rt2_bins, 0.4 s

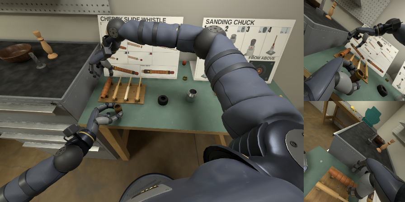R 619 -32 957, -1 0 -100, 48 88 0, 46, tips 15 16 124, 24 77 125, 7 78 125, -10 40 66, -21 39 60. L 434 -33 910, 12 -95 -28, -99 -12 0, 24, tips 16 -27 124, 23 -66 125, 6 -67 124, -10 -43 56, -22 -42 51. Base. Camera 118 -33 1335, 55 -28 -79, -45 -89 0

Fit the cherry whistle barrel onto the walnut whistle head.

0 134 128 110 128 129 124 134 128 128 128 128 128 128 128 128 128 128 128 128 128 128 128 128 128 128 128 128 128 230 128 128 128 128 128 128 128 128 128 128 128 128 128 128 128 128 128 128
